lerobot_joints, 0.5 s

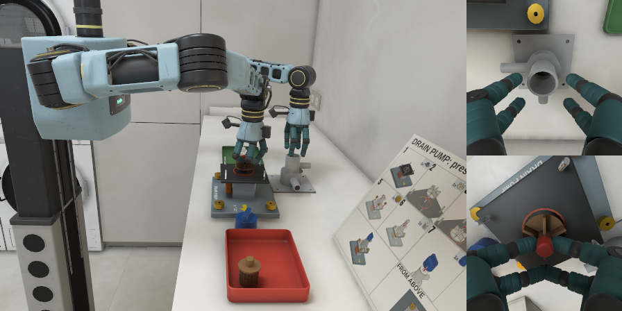R joints 101 14 -109 89 101 -74 11, 466 -9 107, 0 0 -100, 50 87 0, 11, tips 19 -13 109, 19 14 109, -19 4 106, -19 -4 106. L joints 90 11 -95 44 94 -86 -56, 616 115 122, 0 0 -100, -1 100 0, 53, tips 18 34 131, 19 -35 131, -19 -34 131, -19 35 131. Torso joints 802. Base. Camera 377 -920 463, 4 94 -34, 100 -3 4
{"right_j1.pos": 100.8, "right_j2.pos": 14.3, "right_j3.pos": -108.8, "right_j4.pos": 88.6, "right_j5.pos": 100.9, "right_j6.pos": -74.3, "right_j7.pos": 10.9, "right_grip.pos": 10, "right_thumb_x.pos": 18.6, "right_thumb_y.pos": -13.2, "right_thumb_z.pos": 108.6, "right_index_x.pos": 18.6, "right_index_y.pos": 13.9, "right_index_z.pos": 109.2, "right_middle_x.pos": -18.6, "right_middle_y.pos": 4.4, "right_middle_z.pos": 106.2, "right_ring_x.pos": -18.6, "right_ring_y.pos": -4.2, "right_ring_z.pos": 105.8, "left_j1.pos": 90.2, "left_j2.pos": 10.7, "left_j3.pos": -95.5, "left_j4.pos": 44.5, "left_j5.pos": 94.1, "left_j6.pos": -86.2, "left_j7.pos": -55.7, "left_grip.pos": 47, "left_thumb_x.pos": 18.5, "left_thumb_y.pos": 34.5, "left_thumb_z.pos": 130.7, "left_index_x.pos": 18.6, "left_index_y.pos": -34.6, "left_index_z.pos": 130.8, "left_middle_x.pos": -18.6, "left_middle_y.pos": -33.9, "left_middle_z.pos": 130.7, "left_ring_x.pos": -18.6, "left_ring_y.pos": 34.5, "left_ring_z.pos": 130.6, "t1.pos": 802.1, "forward.pos": 0.0, "left.pos": 0.0, "turn_left.pos": 0.0}

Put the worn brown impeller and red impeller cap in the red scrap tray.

{"right_j1.pos": 101.0, "right_j2.pos": 14.3, "right_j3.pos": -108.5, "right_j4.pos": 88.5, "right_j5.pos": 101.2, "right_j6.pos": -74.8, "right_j7.pos": 10.8, "right_grip.pos": 0, "right_thumb_x.pos": 18.7, "right_thumb_y.pos": 6.4, "right_thumb_z.pos": 87.8, "right_index_x.pos": 18.6, "right_index_y.pos": -13.1, "right_index_z.pos": 75.2, "right_middle_x.pos": -18.6, "right_middle_y.pos": -17.6, "right_middle_z.pos": 79.1, "right_ring_x.pos": -18.6, "right_ring_y.pos": 17.7, "right_ring_z.pos": 79.0, "left_j1.pos": 90.2, "left_j2.pos": 10.7, "left_j3.pos": -95.5, "left_j4.pos": 44.4, "left_j5.pos": 94.1, "left_j6.pos": -86.3, "left_j7.pos": -55.7, "left_grip.pos": 47, "left_thumb_x.pos": 18.4, "left_thumb_y.pos": 34.2, "left_thumb_z.pos": 130.7, "left_index_x.pos": 18.6, "left_index_y.pos": -34.2, "left_index_z.pos": 130.8, "left_middle_x.pos": -18.6, "left_middle_y.pos": -33.9, "left_middle_z.pos": 130.6, "left_ring_x.pos": -18.6, "left_ring_y.pos": 35.1, "left_ring_z.pos": 130.9, "t1.pos": 802.0, "forward.pos": 0.0, "left.pos": 0.0, "turn_left.pos": 0.0}
